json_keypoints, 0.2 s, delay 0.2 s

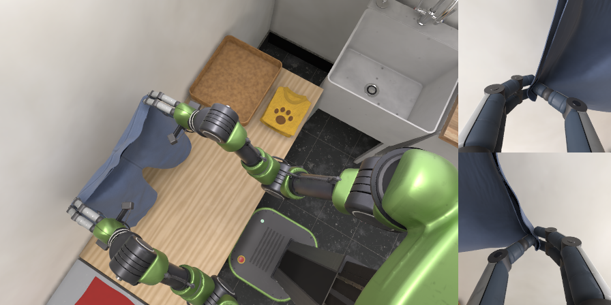R 673 -190 618, 99 5 -10, 10 1 99, 0, tips 0 -5 146, 12 7 148, -12 6 147. L 674 142 618, 99 -5 -10, -10 0 -99, 0, tips 0 5 141, 12 -7 144, -12 -6 144. Base. Camera 319 -15 1373, 12 -20 -97, -86 -51 0
{"right": {"points": [553.8, -196.2, 630.8, 671.9, -190.0, 608.5, 674.0, -189.9, 628.4], "thumb": [0.0, -5.4, 146.0], "index": [11.5, 7.4, 147.6], "middle": [-11.5, 5.9, 146.6]}, "left": {"points": [554.4, 147.8, 630.2, 672.6, 142.2, 608.1, 674.6, 142.1, 628.0], "thumb": [0.0, 5.4, 140.7], "index": [11.5, -7.2, 144.5], "middle": [-11.5, -6.3, 143.6]}, "base": [0.0, 0.0, 0.000]}

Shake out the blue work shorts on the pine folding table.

{"right": {"points": [622.5, -237.3, 636.1, 739.9, -231.0, 610.1, 742.6, -230.8, 629.9], "thumb": [0.0, 26.6, 124.4], "index": [11.5, -18.8, 133.0], "middle": [-11.5, -17.3, 133.0]}, "left": {"points": [622.5, 109.8, 636.0, 740.0, 103.1, 610.7, 742.6, 102.9, 630.5], "thumb": [0.0, -13.4, 129.7], "index": [11.5, 10.0, 136.0], "middle": [-11.5, 9.2, 135.6]}, "base": [0.2, 0.0, 0.000]}
